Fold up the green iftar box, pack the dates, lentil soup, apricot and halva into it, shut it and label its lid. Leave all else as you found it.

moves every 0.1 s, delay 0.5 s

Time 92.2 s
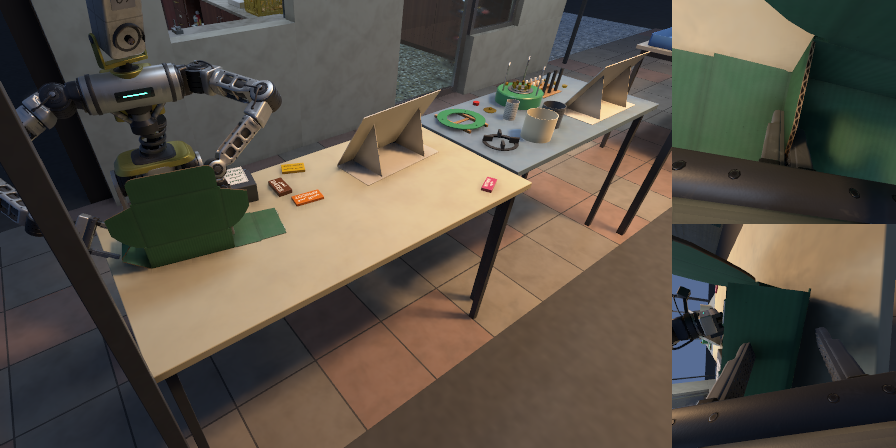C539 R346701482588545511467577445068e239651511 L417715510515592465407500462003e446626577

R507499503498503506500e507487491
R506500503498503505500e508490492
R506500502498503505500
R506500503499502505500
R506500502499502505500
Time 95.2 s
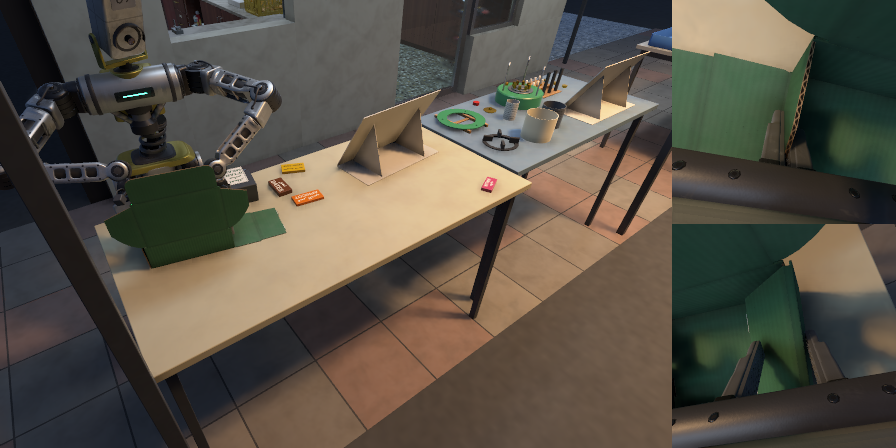C539 R361704491529588463410511458046e276644493 L417715510515592465408500462002e446626577

R496509494500501502490
R496509495500501502490
R497509496500501502492
R499509497500501502494
R500507498500500501495
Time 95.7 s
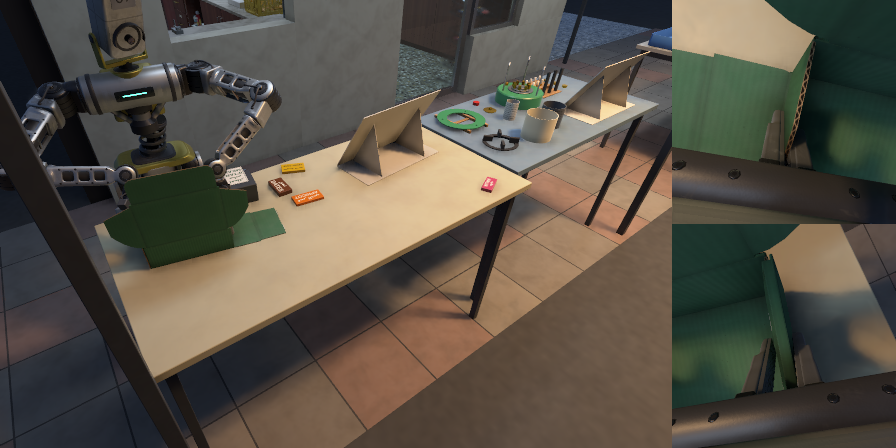C539 R358708489519589458408501462020e280644493 L416715509514593465407500462003e446626577

R500507498500500501495
hold
hold
R501509496497501499508
R502511495494501497500
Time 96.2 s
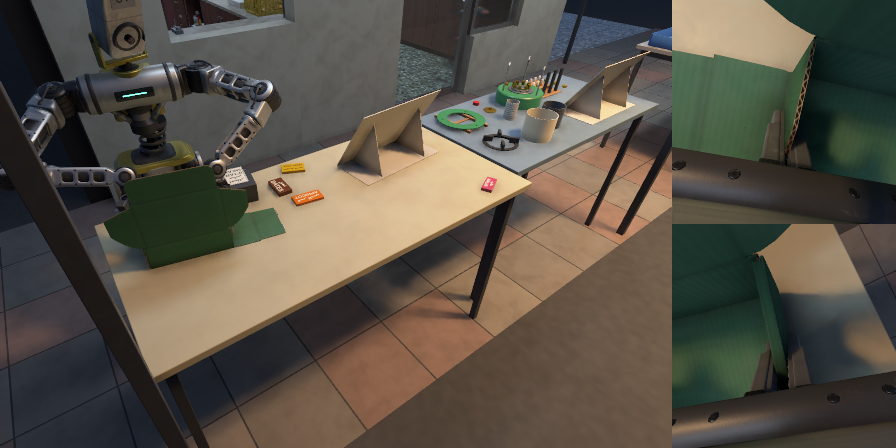C539 R357709488518589458407500462009e280645493 L416715510514592465407500462002e446626577

R502512494491501496508
R502511495491501497500
R502512495492500497500
R502513495491500497500
R502514495490500496500
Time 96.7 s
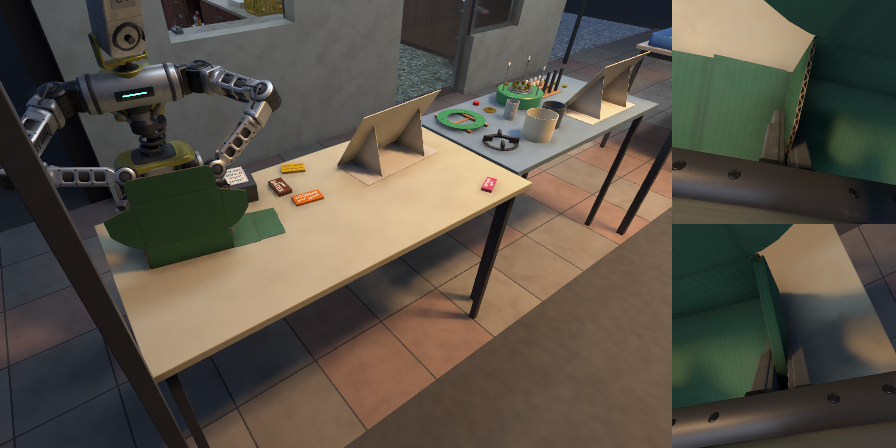C539 R357709488518588457407500462010e280645493 L416715510514592465407500462002e446626577

R502515495489500496500
R502516495490500496508
hold
hold
hold
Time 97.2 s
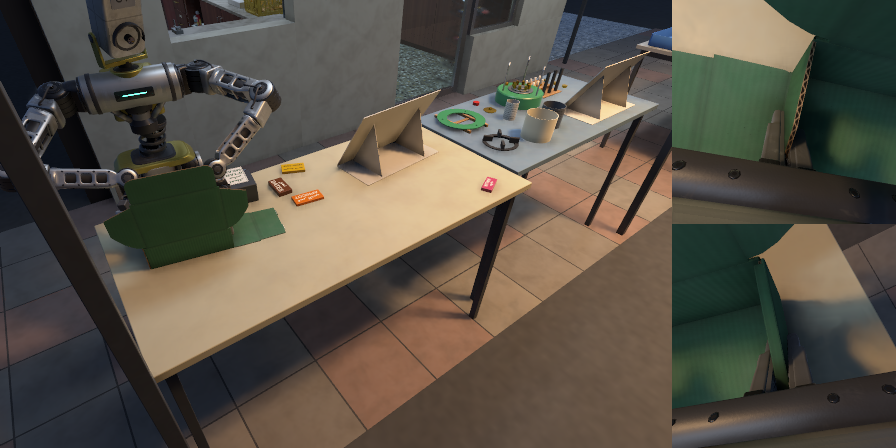C539 R358710487520584450407500462010e280647494 L416715510514592465407500462002e446626577

hold
R501514497495500499490 L500499499499500500523
R500512499499500500500 L499493498
R500510500503501501500 L499480498
R499508501506501502500 L500470499
R499507501 L501464504e505477510
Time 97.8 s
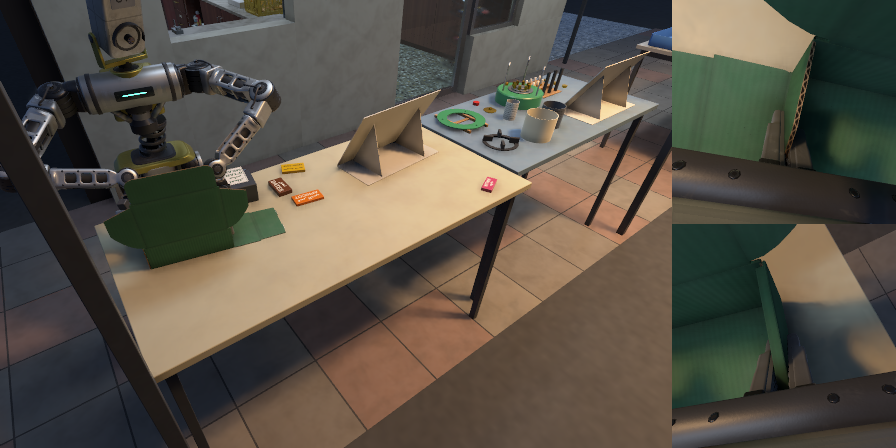C539 R358710487522583448407501462010e280647494 L416715510514592465407500462002e446626577

R500506501503500501500 L503464509500500500525e506476514
Re502498499 L513471515503500501500
L525481519506500502518
L536493520508500503500
L542502520510500504500
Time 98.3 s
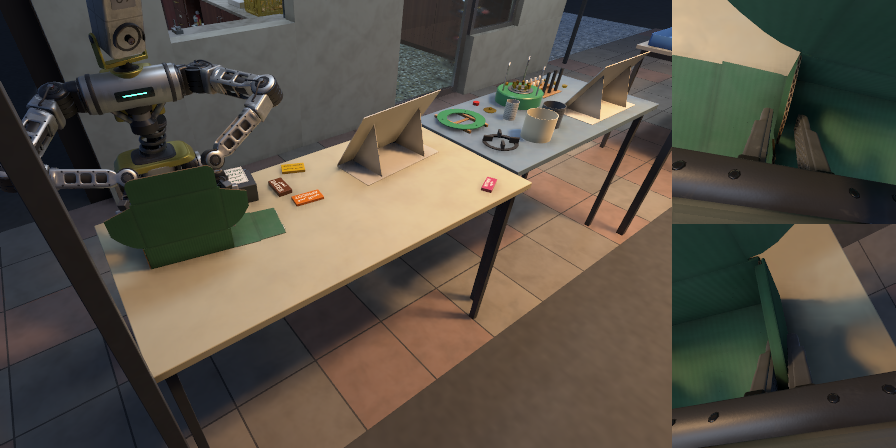C539 R358710487520585452407500462009e280647494 L416706510514592464407500462025e447623579

L546506520510500504500
L546506520509500503500
L545506520509500503500e504501516
L544507519509501503500
L539513517508501503500
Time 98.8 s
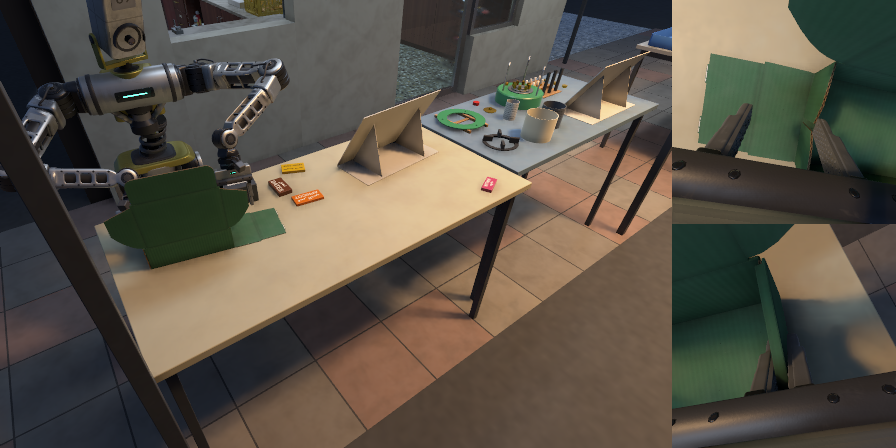C539 R358710487520585452407500462009e280646493 L428694519511595472407500462068e452614592

L534521516508500503500
L532524515508500502500
L529522514507500502500
L518514509504500501500
hold
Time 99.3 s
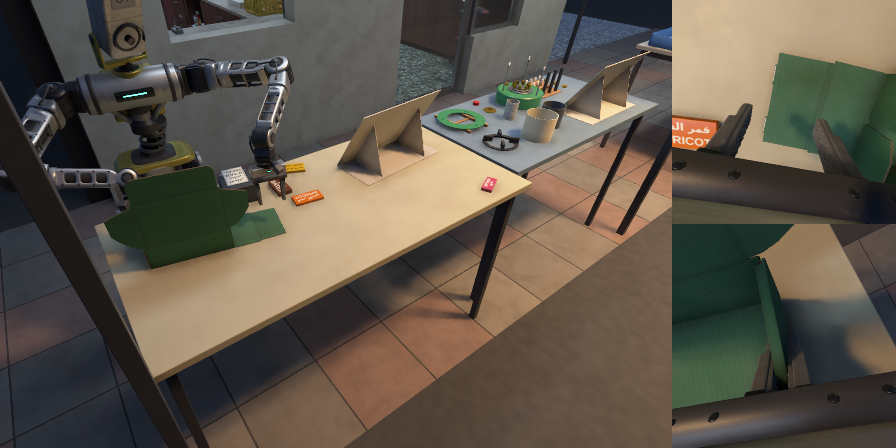C539 R358710487520585452407500462009e280646493 L452697531504599489407499463068e456615603

hold
hold
hold
hold
L500501498
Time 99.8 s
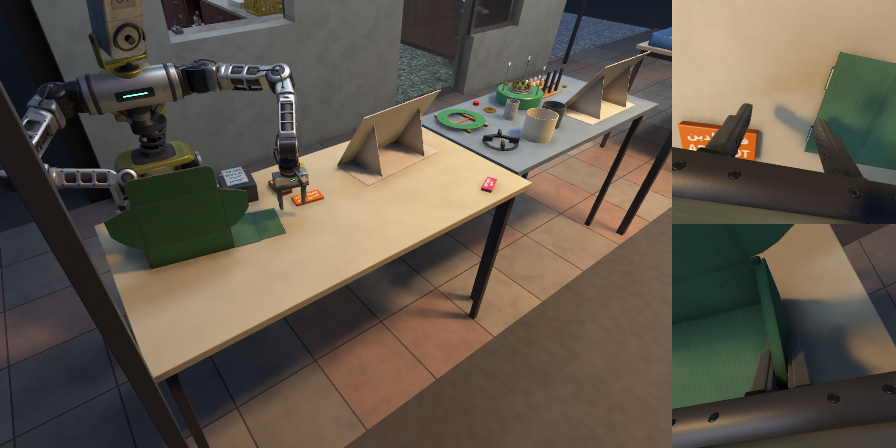C539 R358710487520585452407500462009e280646493 L466707538500600500407500463068e456621602

hold
hold
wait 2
Le500509502
Le501515505
Le501520507
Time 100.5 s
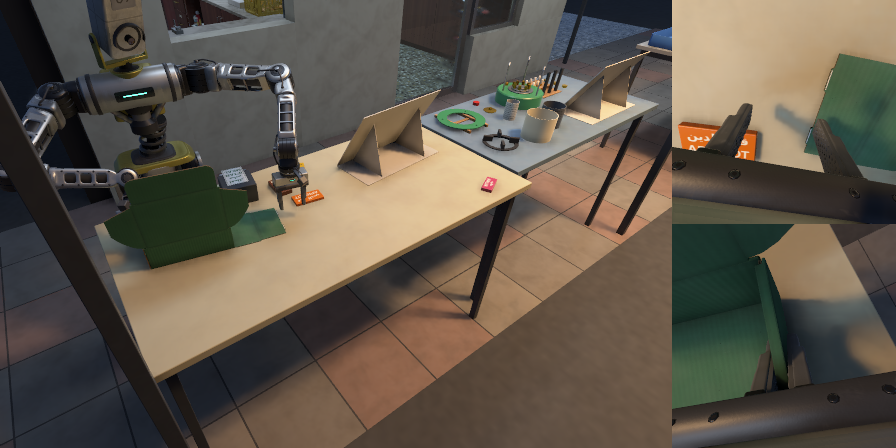C539 R358710487520585452407500462009e280646493 L465707537500600499407500463068e456621602

Le501523508
Le501525509
Le501537513
Le501541515
hold
L503500500
L500500497500500500500
hold
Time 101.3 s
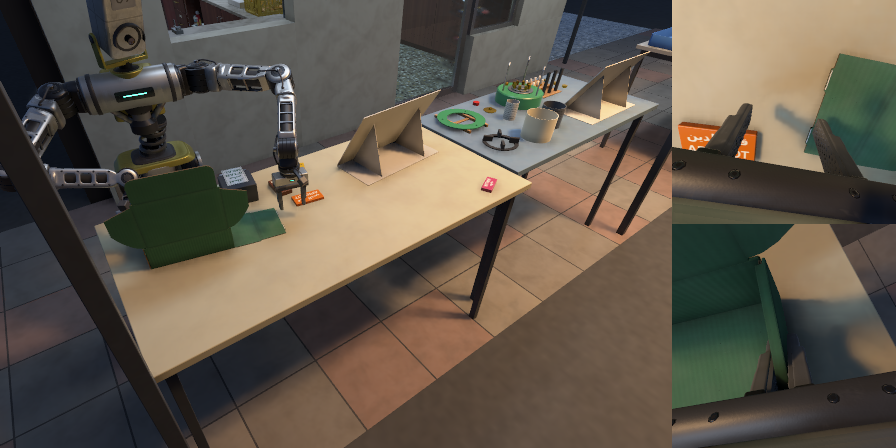C539 R358710487520585452407500462009e280646493 L465707537500600499407500463068e456621602

hold
L501516501
L502530502500499500500
L502526501
L501513499
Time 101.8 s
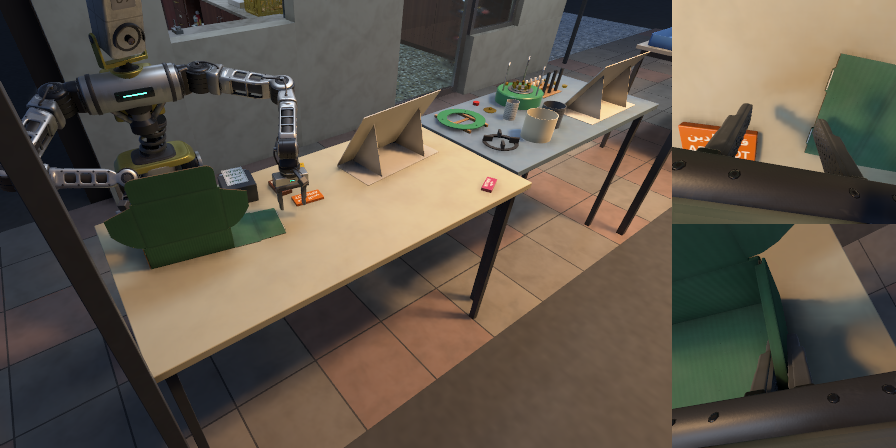C539 R358710487520585452407500462009e280646493 L465707537500600500407500462068e456632606

L499507499
L498506499
L497504498
L495502497
L494501497
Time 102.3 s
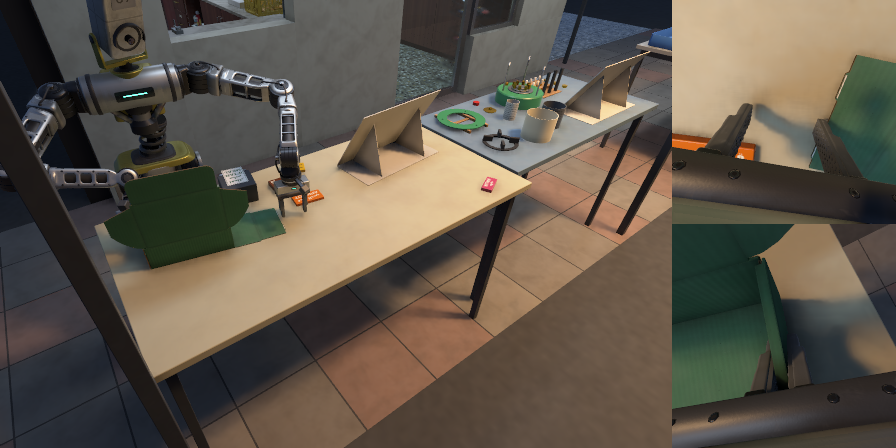C539 R358710487520585452407500462009e280646493 L466716538500600500408500462068e455635605

L495499497
L497495498
L497490498500500501500
L496486498499500503500
L494484497498500505500
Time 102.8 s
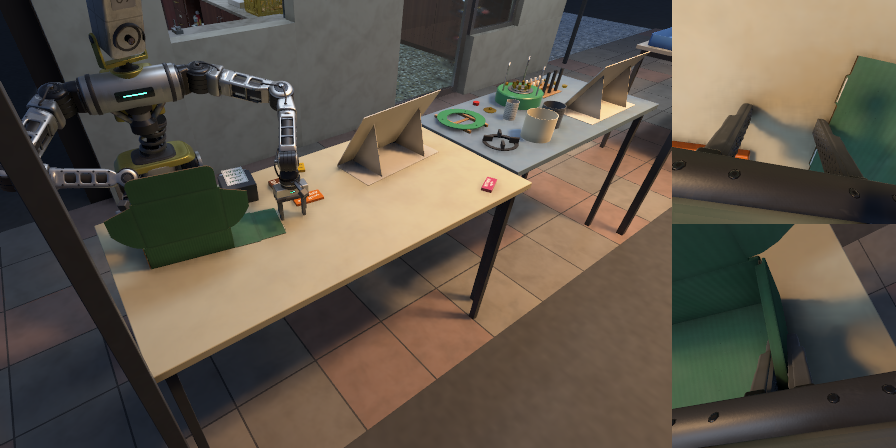C539 R358710487520585452407500462009e280646493 L465718537500600500408500462068e455636604

L491482495498501506500
L487481494497501507500
L483481492497500507500
L480483491497500507500
L477486490497500507500
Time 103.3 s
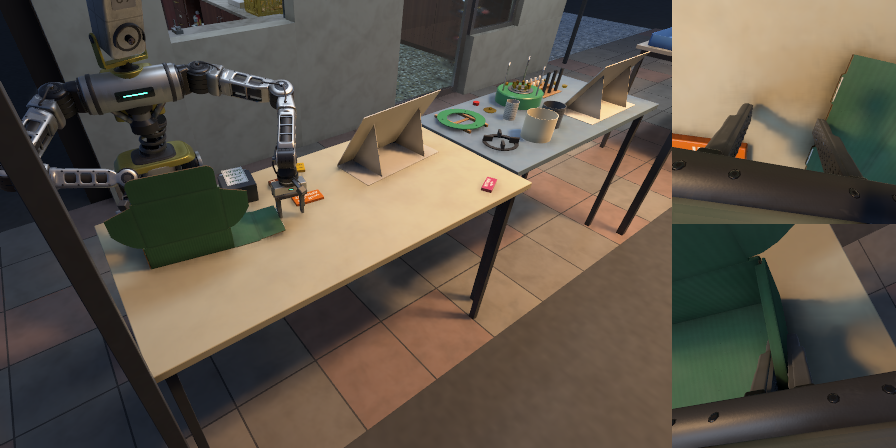C539 R358710487520585452407500462009e280646493 L464715537499600500408499461068e455635604

L476491489497500507500
L478500488494501508500
L481511487490501509500
R500506501 L485521488488501509500
L491520488487501508500
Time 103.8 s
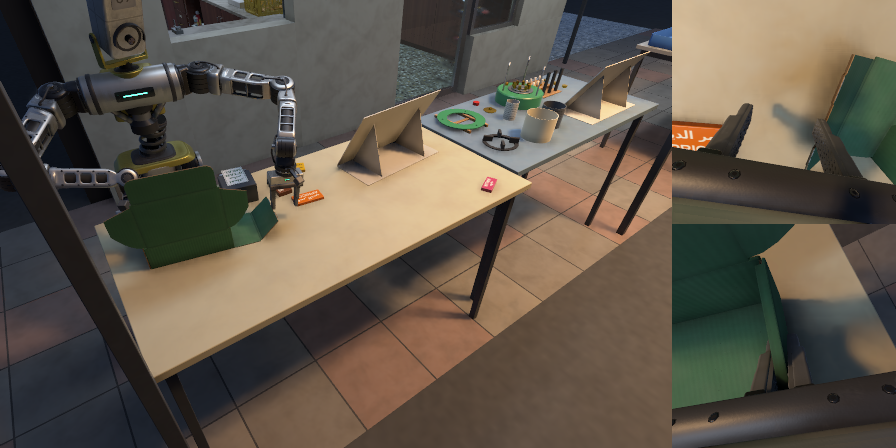C539 R358710487520585452407500462009e280646493 L458705535489599495408488462068e456632607

L495511491488501506500
L497501494490501505500
L497496495491501504500
L496496495491502505500
L493496494490503507500
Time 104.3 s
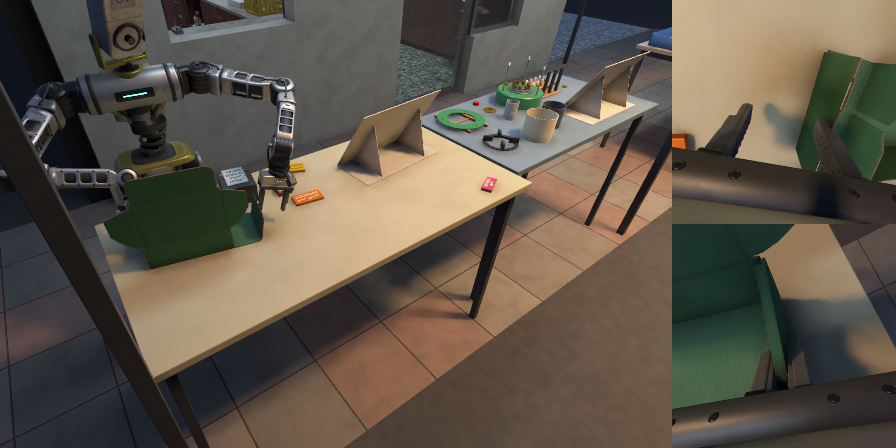C539 R358710487519585452407500462009e280646493 L448706529474595481411469466068e456635608

L491496492489503509500
L489495491489504511500
L489495491489504511500
L488496491489504510500
L488497491489505509500
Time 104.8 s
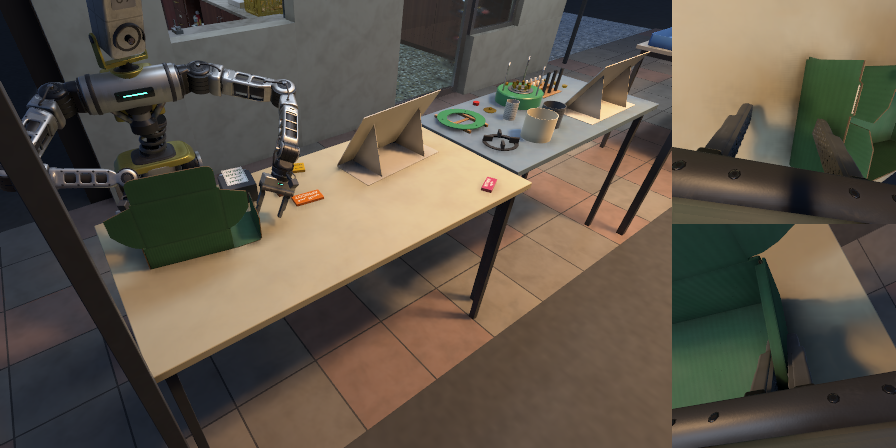C539 R358710487519585452407500463009e280646493 L445707526464586464414454476068e456638613

L487497491489505509500
L485497491490505509500
L481496489490505510500
L476496488491506510500
L476496489495504506500
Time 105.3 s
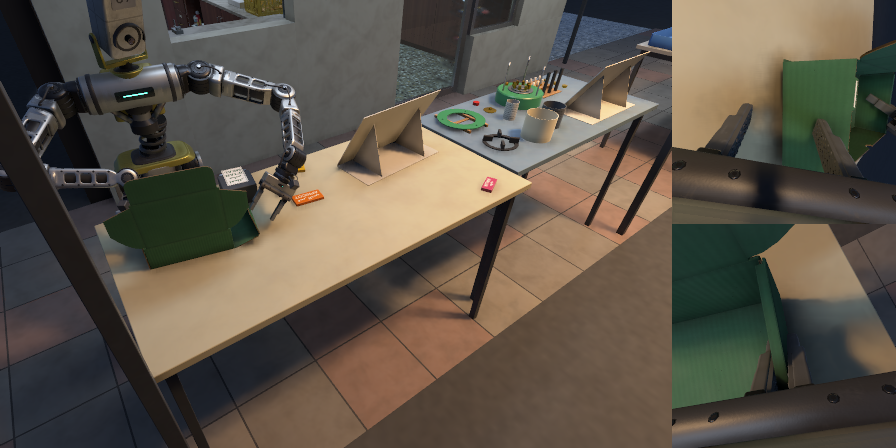C539 R358710487519585452407500463009e280646493 L440704522447569451423436494068e454643615

L479496491499501501500
L484496493502498496500e504490500
L489497496503496492500e506486504
L491498497504495491500
L491498497504495491500
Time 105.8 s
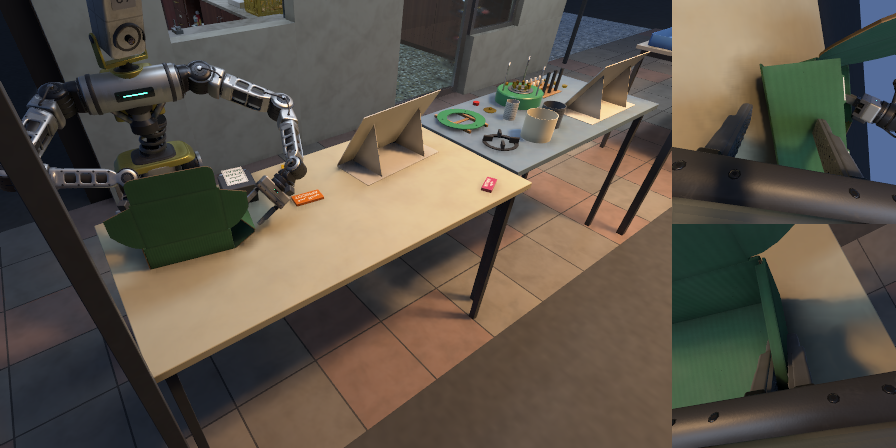C539 R358710487519585452407500463009e280646493 L431702516431547445437424515068e452651612

L490498496504495491500
L489499496504495490500
L488499496504495490500
L488498496504495491500
L488500495504495491500
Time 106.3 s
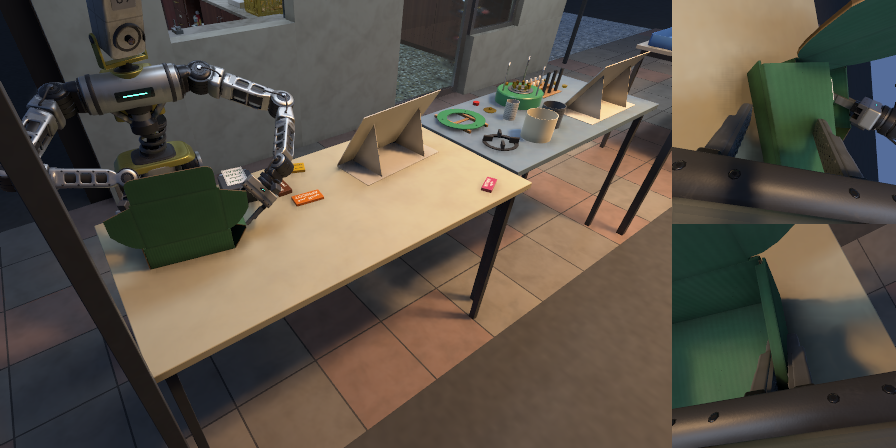C539 R358710487519585452407500463009e280646493 L422699513437553444431429511068e453647612

L487501495504495491500
L487502495504495492500
L489502496503496493500
L494502497502498495500
hold
